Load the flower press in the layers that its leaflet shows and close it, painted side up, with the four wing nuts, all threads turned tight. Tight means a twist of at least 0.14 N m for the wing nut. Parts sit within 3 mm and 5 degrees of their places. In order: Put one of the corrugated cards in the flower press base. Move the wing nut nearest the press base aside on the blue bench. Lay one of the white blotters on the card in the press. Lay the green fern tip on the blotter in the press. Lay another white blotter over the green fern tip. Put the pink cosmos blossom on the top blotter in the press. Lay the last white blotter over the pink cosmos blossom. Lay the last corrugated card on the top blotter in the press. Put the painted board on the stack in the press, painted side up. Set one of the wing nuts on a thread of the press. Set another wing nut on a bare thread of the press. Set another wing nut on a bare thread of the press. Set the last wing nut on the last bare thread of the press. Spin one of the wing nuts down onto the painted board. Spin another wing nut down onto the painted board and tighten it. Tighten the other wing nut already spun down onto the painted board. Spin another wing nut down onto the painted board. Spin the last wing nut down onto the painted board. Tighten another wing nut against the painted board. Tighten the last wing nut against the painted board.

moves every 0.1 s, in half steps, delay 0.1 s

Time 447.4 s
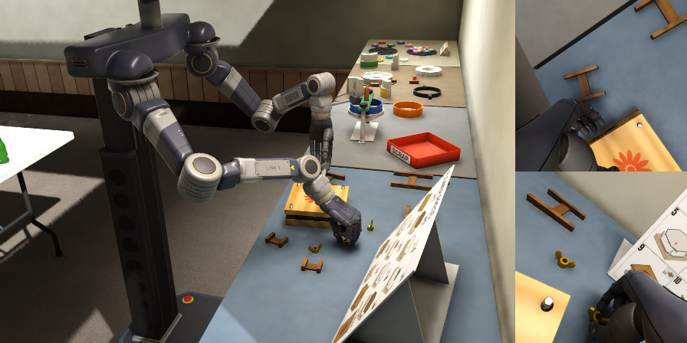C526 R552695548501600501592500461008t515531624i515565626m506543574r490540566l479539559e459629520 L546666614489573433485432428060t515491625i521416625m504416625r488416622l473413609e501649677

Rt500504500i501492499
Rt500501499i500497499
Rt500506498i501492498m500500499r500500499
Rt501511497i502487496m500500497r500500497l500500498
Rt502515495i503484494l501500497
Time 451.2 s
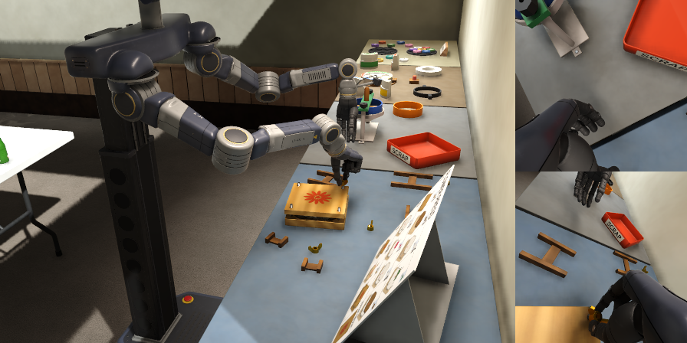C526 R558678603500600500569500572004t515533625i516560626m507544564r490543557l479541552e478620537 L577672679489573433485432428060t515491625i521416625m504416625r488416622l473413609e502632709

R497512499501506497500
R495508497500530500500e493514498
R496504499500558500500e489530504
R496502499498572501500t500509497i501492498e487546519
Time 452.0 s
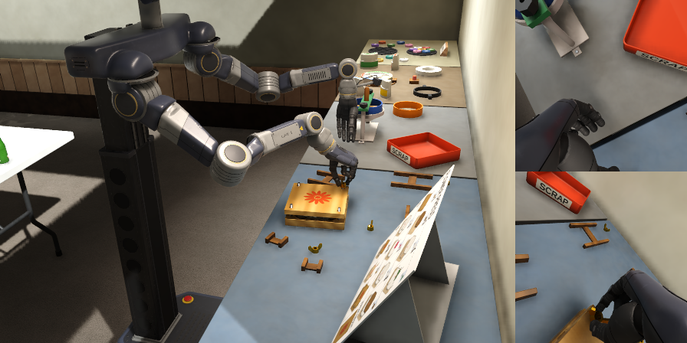C526 R558680604500600501600500502004t514534624i516560625m507545564r490543557l479541552e476633545 L577671679489573433485432428060t515491625i521416625m504416625r488416622l473413609e502632709

R497502497498614501500
R497502497497612503500r499500499e538466612
R495502497496580501500
R493500498498536501500
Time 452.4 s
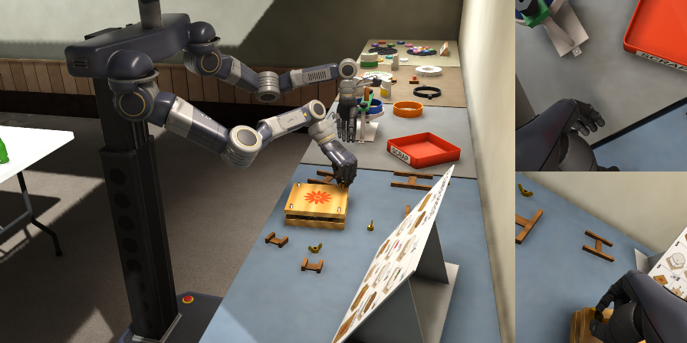C526 R559680604499600500571501430003t515534624i516560625m507545563r490543556l478542551e482630565 L577672679489573433485432428060t515491625i521416625m504416625r488416622l473413609e502632709

hold
hold
Rt501513496i502488496
Rt500506499i501494499
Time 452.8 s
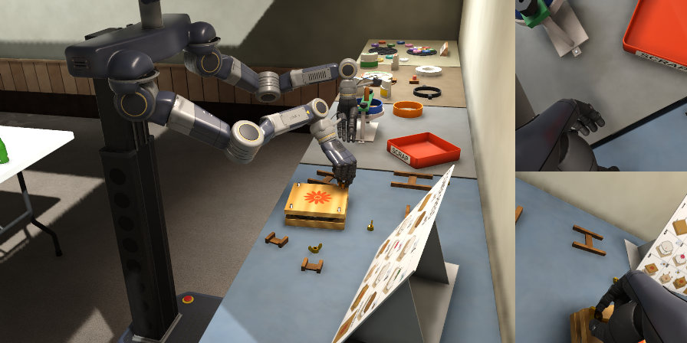C526 R559680604499600500565500424004t516534624i516560625m507545563r489543556l478542551e483629570 L577672679489573433485432428060t515491625i521416625m504416625r488416622l473413609e502632709

R496502499t499500500i500501500
Rt500498500i500501500
Rt500497500i500503500
Rt500496500i500503500
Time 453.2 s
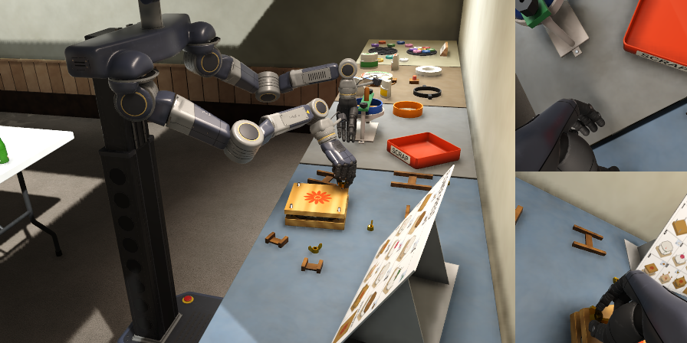C526 R559680604499600500565500424006t516532624i516562626m507545563r489543556l478542551e483628570 L577672679489573433485432428060t515491625i521416625m504416625r488416622l473413609e502632709

Rt499493500i499507500m500500502r500498502l500499501
Rm500499507r500498506l500499503
Rt500496500m500500505r500500505l500499503
Rm500500505r500500503l501498506
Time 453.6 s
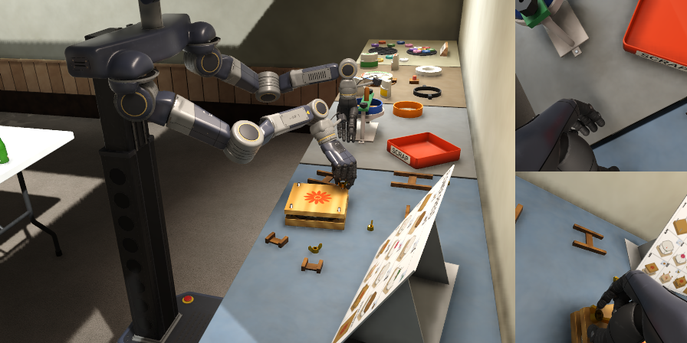C526 R558680604499600500565501424016t515526624i515569626m507544567r490541560l478541553e483629570 L577672679489573433485432428060t515491625i521416625m504416625r488416622l473413609e502632709

Rm499501504r500500502l500499503
Rr500500502l500500503
R497496499r500500502l500500502
Rm500500502r500500502l501499503
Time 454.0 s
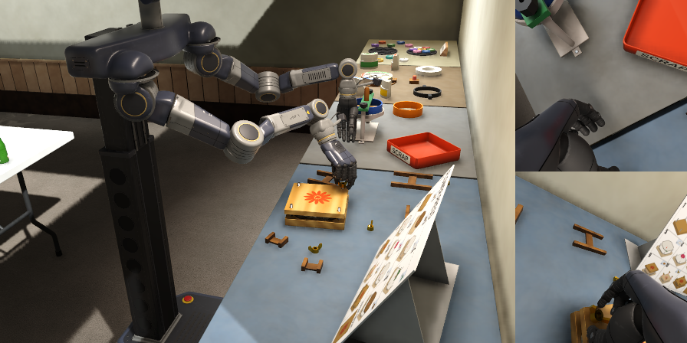C526 R558680604499600500565501424017t515525624i515570626m506545571r490541563l478540557e483629570 L577672679489573433485432428060t515491625i521416625m504416625r488416622l473413609e502632709

R497494499r500500502l501499502
R497484503
R496468512m500499501r500500501
R496464518r500499501
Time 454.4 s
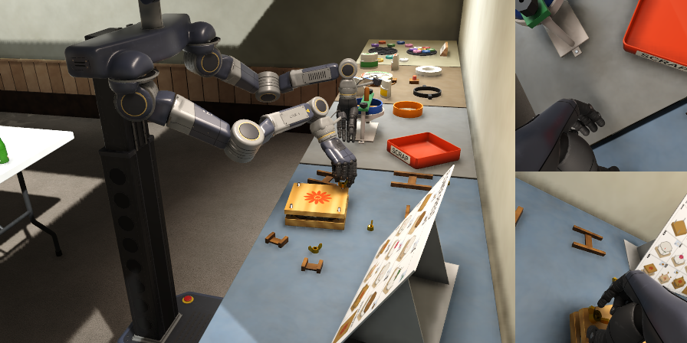C526 R558678605499600500565501424017t515525624i515570626m506544573r490541565l478539559e484628570 L577672679489573433485432428060t515491625i521416625m504416625r488416622l473413609e502632709

R496470520m500499501
R496482514m500500501
hold
hold
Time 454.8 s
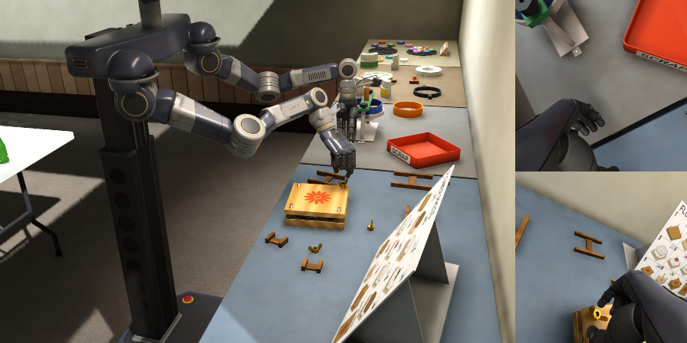C526 R558672609499600500565501424017t515525624i515570626m506543574r490540566l479539560e485625573 L577672679489573433485432428060t515491625i521416625m504416625r488416622l473413609e502632709

hold
hold
hold
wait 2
R502480482500496500500
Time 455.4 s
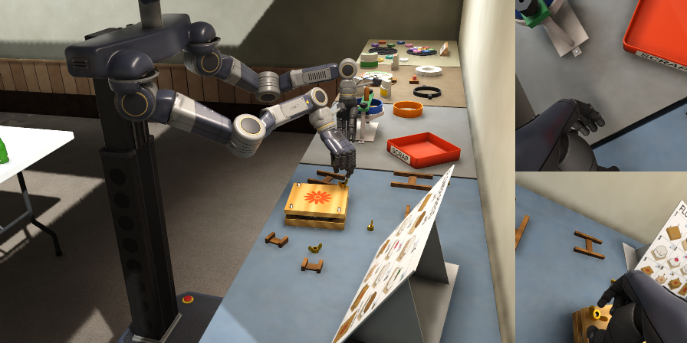C526 R558673609499600500565501424017t515525624i515570626m506543574r490540566l479539560e485625573 L577672679489573433485432428060t515491625i521416625m504416625r488416622l473413609e502632709

R508464461500490500500
R517466433501480497500
R524482409501472497500
R529500397500468500500e481506413
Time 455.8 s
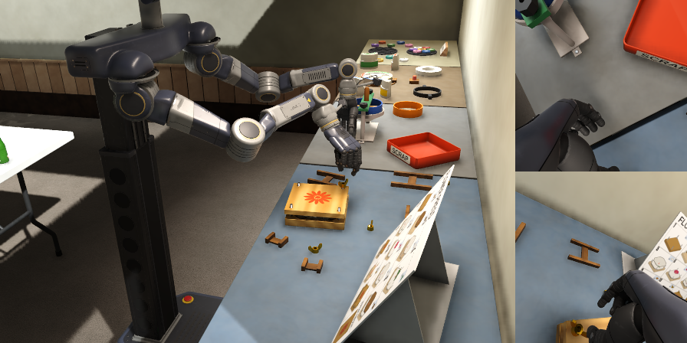C526 R562667598500600500573500432017t515525624i515570626m506543574r490540566l479539560e485625565 L577672679489573433485432428060t515491625i521416625m504416625r488416622l473413609e502632709

R529516399501468497500
R527532404501470497500
R524548414501474497500
R519566437499480498500
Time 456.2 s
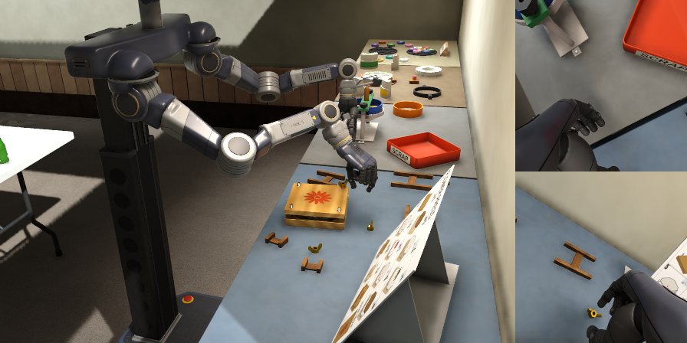C526 R568672577500600500587500450017t515525624i515570626m506543574r490540566l479539560e479628548 L577672679489573433485432428060t515491625i521416625m504416625r488416622l473413609e502632709

R509580459500488500500
R502568482500494500500
R498546494
R496522501
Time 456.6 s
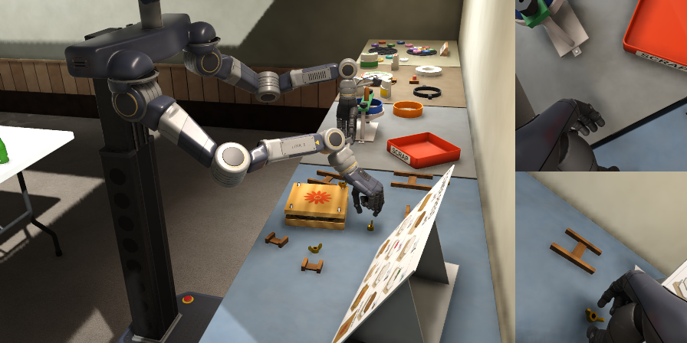C526 R571687569500600500591500458017t515525624i515570626m506543574r490540566l479539560e475633545 L577672679489573433485432428060t515491625i521416625m504416625r488416622l473413609e502632709

R496506499e502496499
hold
hold
hold
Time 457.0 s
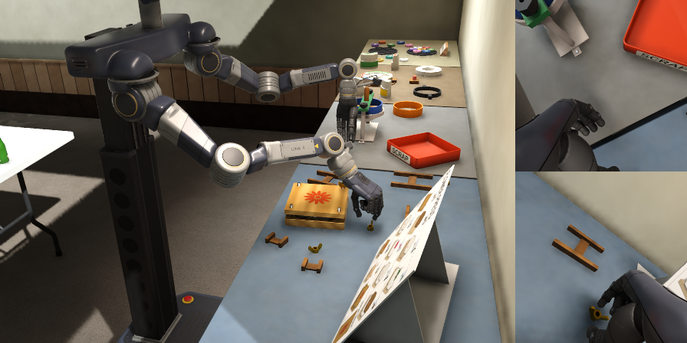C526 R571689569500600500591500458017t515525624i515570626m506543574r490540566l479539560e475634545 L577672679489573433485432428060t515491625i521416625m504416625r488416622l473413609e502632709

hold
hold
R498496501
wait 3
R502508489
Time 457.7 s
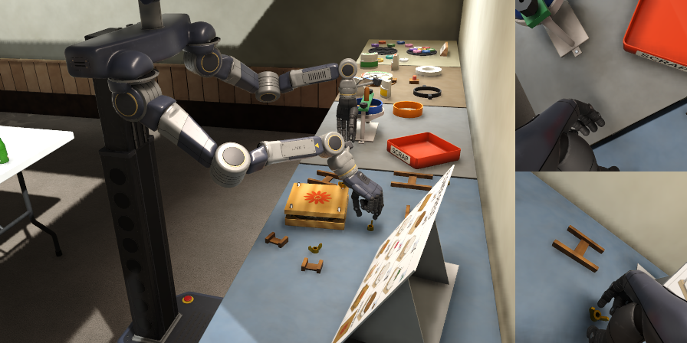C526 R571689570500600500591500458017t515525624i515570626m506543574r490540566l479539560e475634545 L577672679489573433485432428060t515491625i521416625m504416625r488416622l473413609e502632709

R506518479
R508524478
R504526482
R501522489
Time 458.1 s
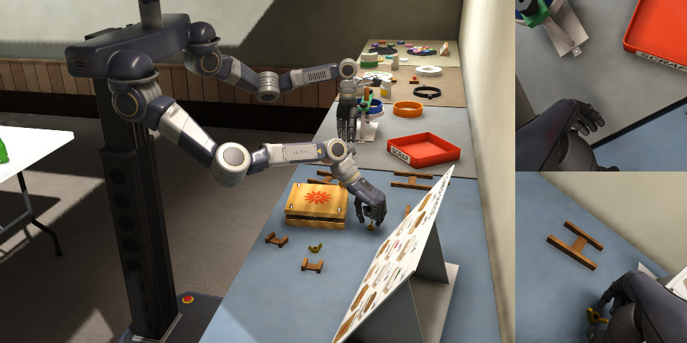C526 R573693566500600500591500458017t515525624i515570626m506543574r490540566l479539560e475634546 L577672679489573433485432428060t515491625i521416625m504416625r488416622l473413609e502632709

R499516496
hold
hold
hold
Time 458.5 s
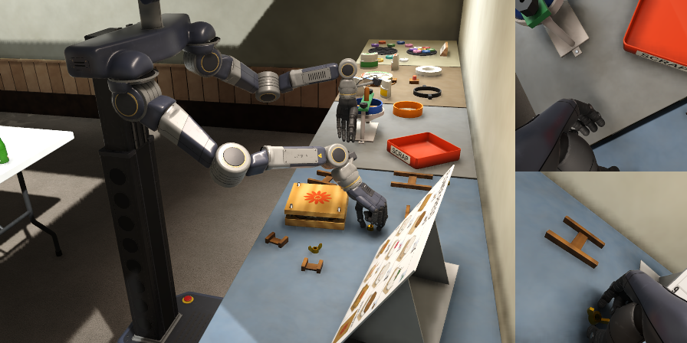C526 R573695565500600500591500458017t515525624i515569626m506543574r490540566l479539560e475635547 L577672679489573433485432428060t515491625i521416625m504416625r488416622l473413609e502632709

R496502499t500503500i501495500
Rt500504500i501494500
Rt500504500
Rt500504500i501493499
Rt500504500i501493499
